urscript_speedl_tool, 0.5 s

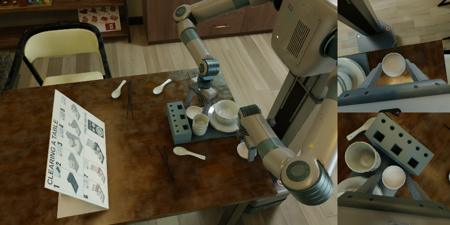R 142 997 826, -16 98 -13, -64 0 77, 92. L 361 1007 621, 20 98 3, 17 0 -99, 82. Base. Camera 1039, 1 77 64, 100 -2 0

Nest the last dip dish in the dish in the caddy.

speedl(in_tool([0.019, 0.007, -0.079, 0.00, 0.00, 0.00]), a=5) # right
rq_move(72) # right
speedl(in_tool([0.015, -0.004, -0.085, 0.00, 0.00, 0.00]), a=5) # left
rq_move(114) # left
set_base([0.000, 0.000, 0.000])
